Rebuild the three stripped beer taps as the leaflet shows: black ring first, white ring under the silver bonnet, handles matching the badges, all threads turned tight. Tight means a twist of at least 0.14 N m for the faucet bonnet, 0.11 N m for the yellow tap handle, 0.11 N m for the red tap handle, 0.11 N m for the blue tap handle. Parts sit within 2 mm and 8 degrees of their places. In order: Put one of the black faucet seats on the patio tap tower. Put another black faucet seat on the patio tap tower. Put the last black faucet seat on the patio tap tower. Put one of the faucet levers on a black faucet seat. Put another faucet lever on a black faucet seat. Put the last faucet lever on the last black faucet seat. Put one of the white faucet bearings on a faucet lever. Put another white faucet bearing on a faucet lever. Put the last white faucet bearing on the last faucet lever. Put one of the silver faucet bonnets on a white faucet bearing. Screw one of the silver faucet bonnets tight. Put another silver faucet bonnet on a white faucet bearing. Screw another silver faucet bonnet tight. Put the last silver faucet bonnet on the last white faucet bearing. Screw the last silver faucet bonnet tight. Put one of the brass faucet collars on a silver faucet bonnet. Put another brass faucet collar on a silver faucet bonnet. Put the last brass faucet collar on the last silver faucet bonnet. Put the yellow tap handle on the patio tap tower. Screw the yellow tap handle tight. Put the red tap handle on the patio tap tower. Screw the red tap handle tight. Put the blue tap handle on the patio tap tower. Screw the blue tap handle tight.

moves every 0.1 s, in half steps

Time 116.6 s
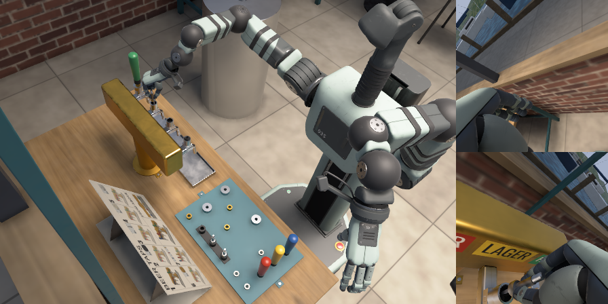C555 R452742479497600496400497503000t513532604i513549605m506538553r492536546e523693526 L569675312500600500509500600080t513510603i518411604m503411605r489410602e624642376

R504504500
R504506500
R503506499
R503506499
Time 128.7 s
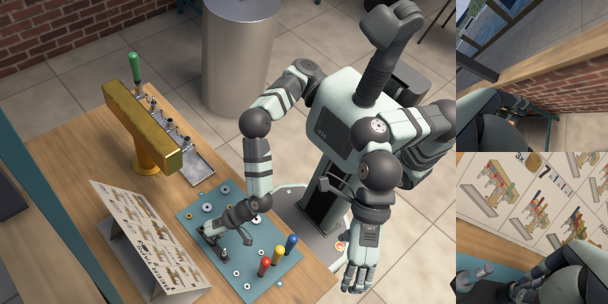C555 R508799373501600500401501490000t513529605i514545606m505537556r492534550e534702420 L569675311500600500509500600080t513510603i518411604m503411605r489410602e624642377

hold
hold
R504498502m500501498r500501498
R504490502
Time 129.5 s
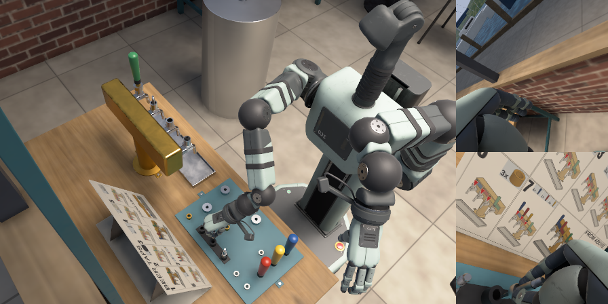C555 R508787374501600500401501489001t513528605i514546606m505537554r492536548e534695422 L569676311500600500509500600080t513510603i518411604m503411605r489410602e624642377

R490404535
R486408551t502506498m500500502r500499502
R482416565
R480424573e470440576
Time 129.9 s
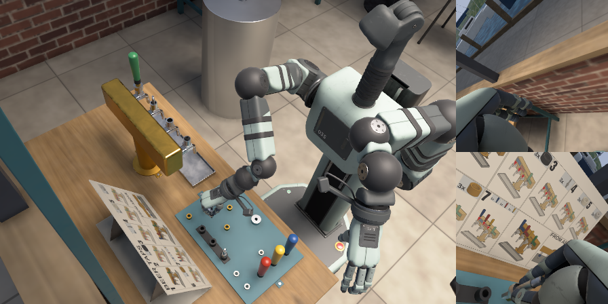C555 R505768385501600499401501489000t514529605i514546606m505537556r492535550e530678434 L569676311500600500509500600080t513510603i518411604m503411605r489410602e624642377

R480428577
R479428579
R479428579
R479428579t500507498i501493498
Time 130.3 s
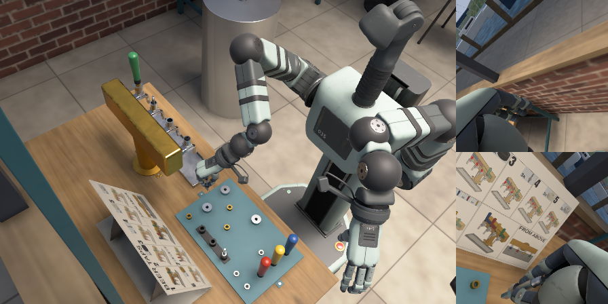C555 R500752402501600499401501489000t514529604i514546606m505537556r492535550e526665453 L569675311500600500509500600080t513510603i518411604m503411605r489410602e624641376

R477430580t500508498i501492498r500500499
R474434581i501491497m500500499r500501499
R469440583t501509498i502490497m500500498r500501498e515470596
R462448584t501510497i502489496
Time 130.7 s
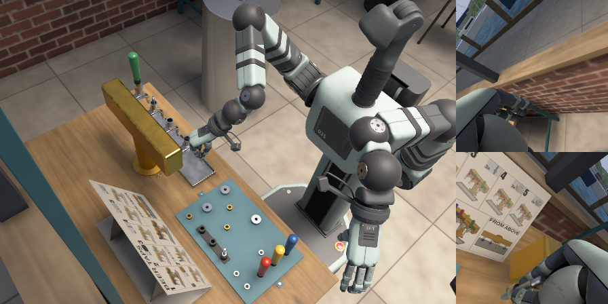C555 R494739420501600499401501489000t513529605i514546606m505537555r492535549e527657476 L569675312500600500509500600080t513510603i518411604m503411605r489410602e624642376

R457454584m500500498r500501498
R452462586t501509497m500501498
R446470585
R439476584
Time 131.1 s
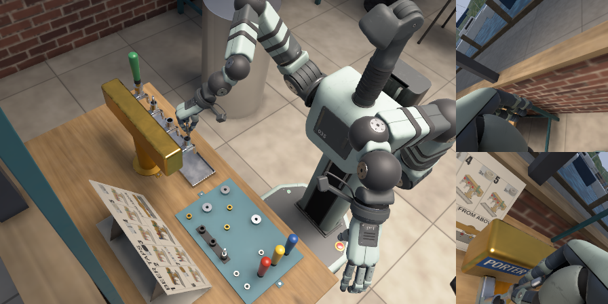C555 R485732436502600499401502488000t513529605i514545606m505538553r492536547e528659497 L569675312500600500509500600080t513510603i518411604m503411605r489410602e623642376

R437480583
R438486581e492546567
R444498575e488550556
R453510564e491542542
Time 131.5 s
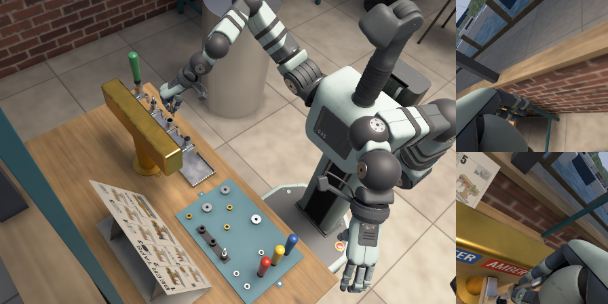C555 R469730456502600498401502488000t513529605i514545606m505538553r492536547e528669513 L569675312500600500509500600080t513510603i518411604m503411605r489410602e623642376

R473518538e491528522
R491522514
R502514501t501509497i501492497
Rt501506498i501495498m500499501r500499501
